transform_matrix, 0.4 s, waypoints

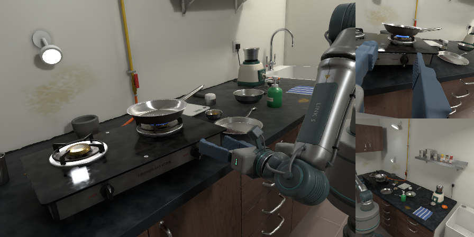R 275 542 127, 94 -33 -3, -33 -93 -16, 70. Base. Camera -126 1081 435, 70 -64 -32, -69 -71 -9
matrix: -0.023 -0.328 0.944 0.275 -0.165 -0.930 -0.328 0.542 0.986 -0.164 -0.032 0.127; gripper: 0.070
base: 0.000 0.000 0.000

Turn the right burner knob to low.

done
